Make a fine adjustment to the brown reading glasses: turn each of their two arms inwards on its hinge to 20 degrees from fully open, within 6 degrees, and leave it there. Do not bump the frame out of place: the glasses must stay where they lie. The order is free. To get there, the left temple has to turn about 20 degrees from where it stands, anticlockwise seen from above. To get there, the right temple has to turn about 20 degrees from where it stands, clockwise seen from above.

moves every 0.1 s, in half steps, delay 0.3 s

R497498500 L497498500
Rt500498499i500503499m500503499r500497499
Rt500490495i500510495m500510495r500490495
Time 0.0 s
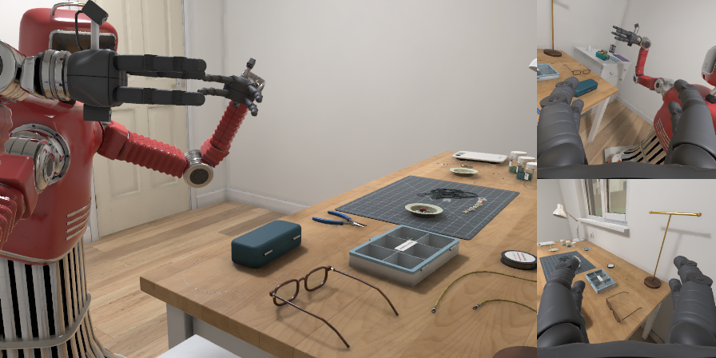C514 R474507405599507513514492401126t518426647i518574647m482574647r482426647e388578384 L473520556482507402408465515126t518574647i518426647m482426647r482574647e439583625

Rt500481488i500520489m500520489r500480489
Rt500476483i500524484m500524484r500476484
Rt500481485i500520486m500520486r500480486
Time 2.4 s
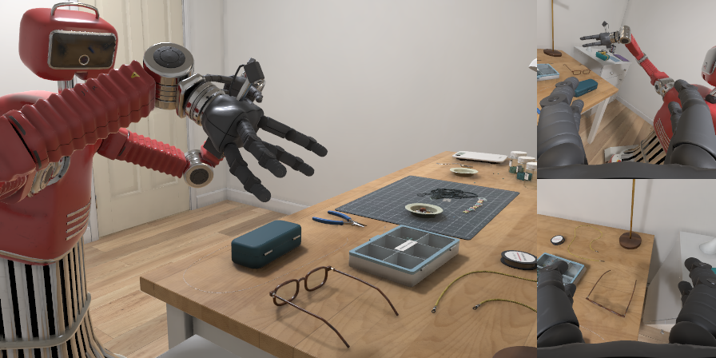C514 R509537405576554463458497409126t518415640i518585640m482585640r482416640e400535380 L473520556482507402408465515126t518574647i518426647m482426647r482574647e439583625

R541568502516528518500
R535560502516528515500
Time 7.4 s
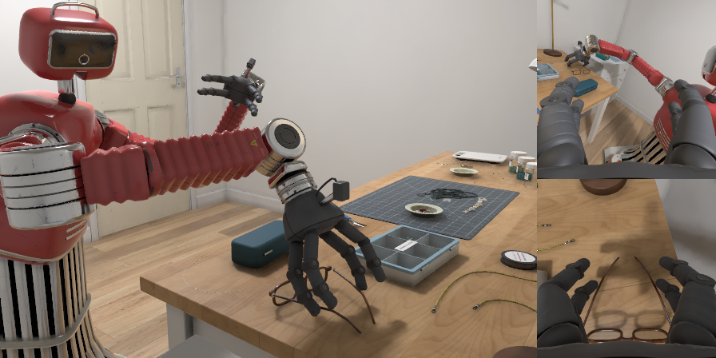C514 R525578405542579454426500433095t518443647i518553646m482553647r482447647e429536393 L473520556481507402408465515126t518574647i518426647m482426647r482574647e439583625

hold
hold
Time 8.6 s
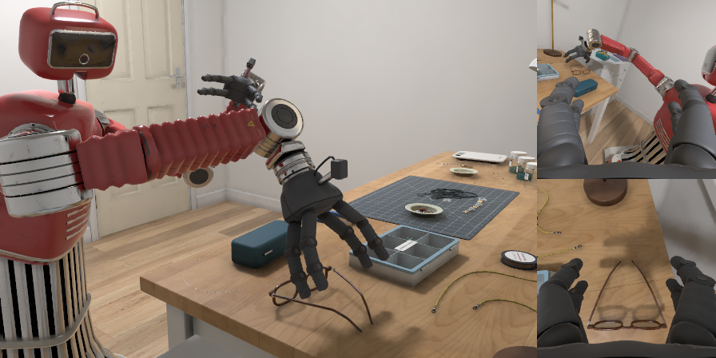C514 R524569406542578454426500433125t518430647i518571647m482571647r482429647e429532393 L473520556481507402408465515126t518574647i518426647m482426647r482574647e439583625

R462440517493500495500
R469458513495500497500
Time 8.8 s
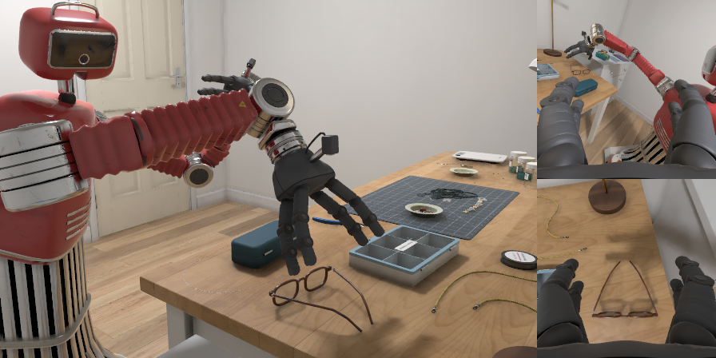C514 R521560407544577453426501433126t518424645i518577645m482577645r482423645e427530392 L473520556481507402408465515126t518574647i518426647m482426647r482574647e439583625

R484478506
R494490502
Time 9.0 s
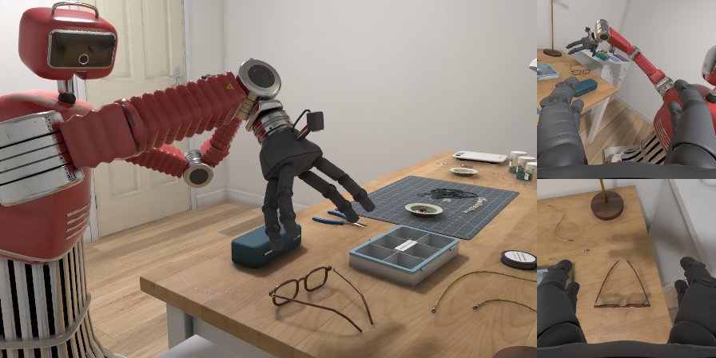C514 R516553409545575451426500433126t518418642i518581642m482581642r482418642e425527392 L473520556481507402408465515126t518574647i518426647m482426647r482574647e439583625

hold
hold
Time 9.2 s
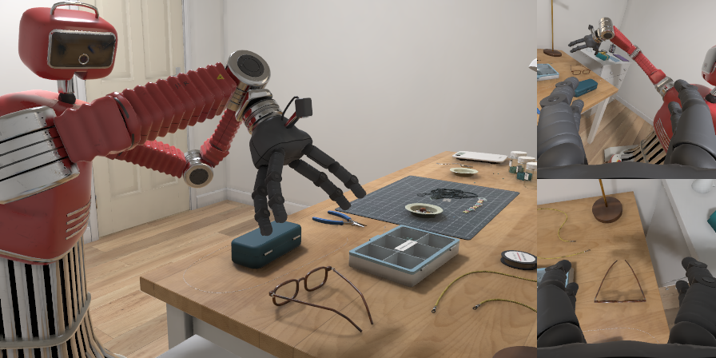C514 R514550410546573450426500433126t518418642i518582642m482582642r482418642e424526391 L473520556481507402408465515126t518574647i518426647m482426647r482574647e439583625

hold
hold
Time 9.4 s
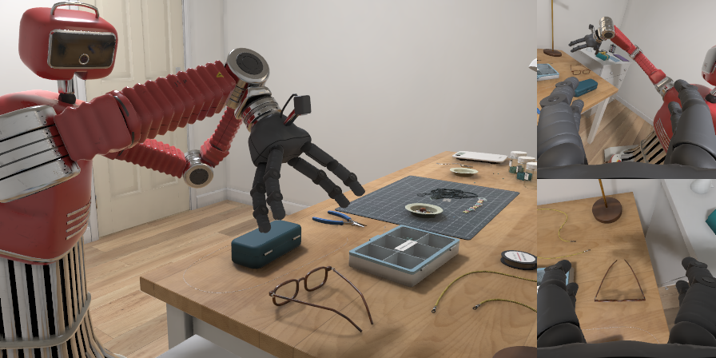C514 R514549410545573450426500433126t518418642i518582642m482582642r482417642e424526391 L473520556481507402408465515126t518574647i518426647m482426647r482574647e439583625

hold
hold
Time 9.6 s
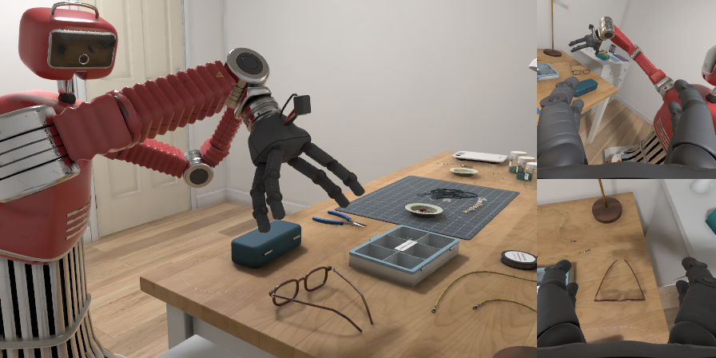C514 R514549410545573450426500433126t518418642i518582642m482582642r482417642e424526391 L473520556481507402408465515126t518574647i518426647m482426647r482574647e439583625

hold
hold
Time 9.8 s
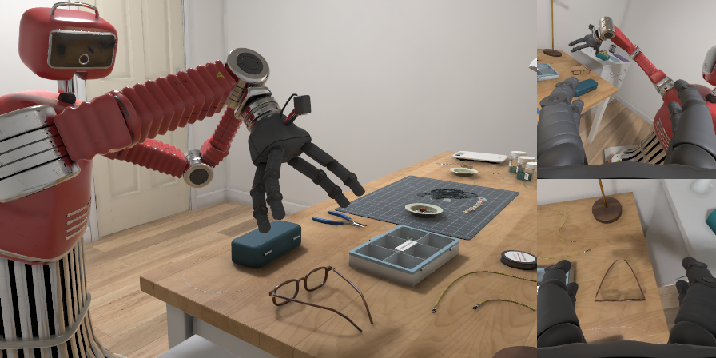C514 R514549410545573450426500433126t518418642i518582642m482582642r482417642e424526391 L473520556481507402408465515126t518574647i518426647m482426647r482574647e439583625

hold
hold
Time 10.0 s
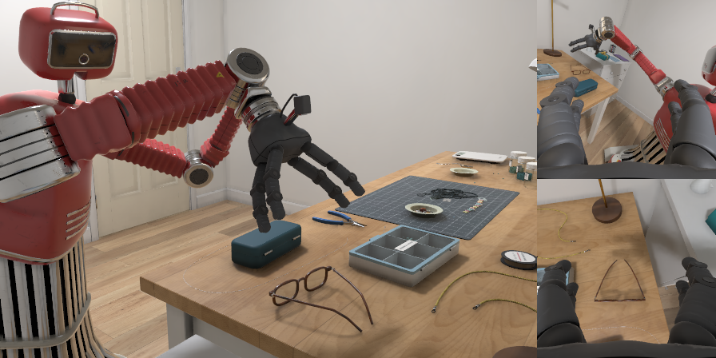C514 R514549410545573450426500433126t518418642i518582642m482582642r482417642e424526391 L473520556481507402408465515126t518574647i518426647m482426647r482574647e439583625

hold
hold
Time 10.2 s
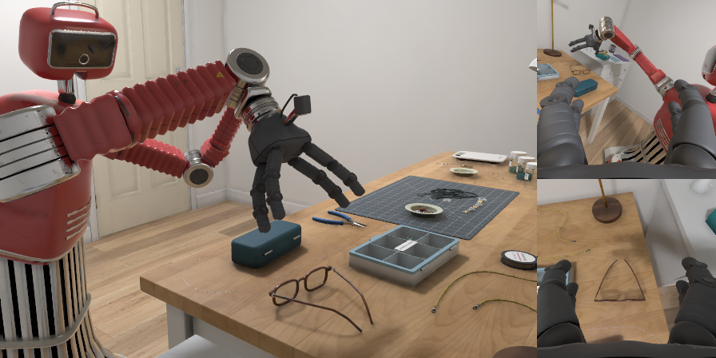C514 R514549410545573450426500433126t518418642i518582642m482582642r482417642e424526391 L473520556481507402408465515126t518574647i518426647m482426647r482574647e439583625

done
